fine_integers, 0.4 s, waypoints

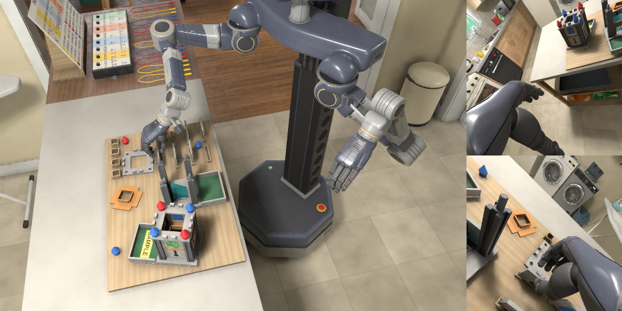R 555 -185 101, 0 0 -100, 93 -37 0, 20, tips 15 29 124, 22 64 126, 4 64 125, -13 65 122, -28 67 109. L 275 411 279, 0 0 -100, -100 0 0, 96, tips 15 12 123, 21 -106 124, 4 -106 125, -13 -107 122, -28 -104 102. Base. Camera 970 745 1219, -41 -49 -77, -74 67 -3
55516,-18467,10147,-26032,-17563,3,2013,1512,2921,12443,2153,6434,12574,427,6435,12524,-1282,6520,12199,-2765,6696,10948,27473,41100,27923,22199,-22196,-4,9600,1503,1201,12308,2110,-10567,12423,399,-10621,12530,-1255,-10689,12155,-2815,-10437,10222,0,0,0

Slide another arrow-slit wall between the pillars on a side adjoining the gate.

55577,-18478,7665,-26034,-17573,-12,2025,1525,2912,12443,2150,6439,12573,429,6370,12524,-1280,6550,12197,-2758,6702,10946,27483,41096,27923,22199,-22197,-5,9600,1503,1201,12308,2110,-10567,12423,399,-10621,12530,-1255,-10689,12155,-2815,-10437,10222,3,-7,1
